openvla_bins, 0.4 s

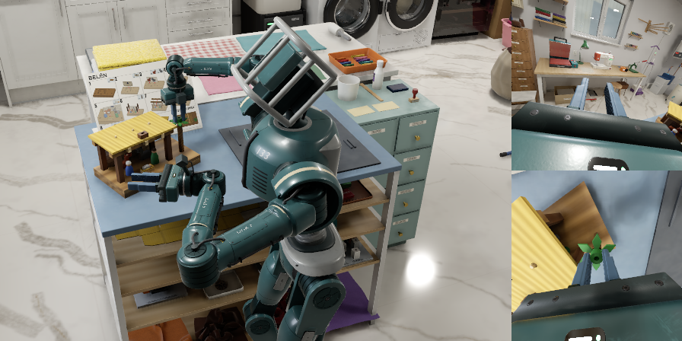R -282 -193 2184, -1 83 55, 88 -26 40, 21. L -317 29 1550, -100 -4 4, 5 -54 84, 30. Base. Camera 1225, 0 -83 -55

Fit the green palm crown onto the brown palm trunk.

128 134 132 128 128 128 0 128 128 128 128 128 128 71 128 128 128
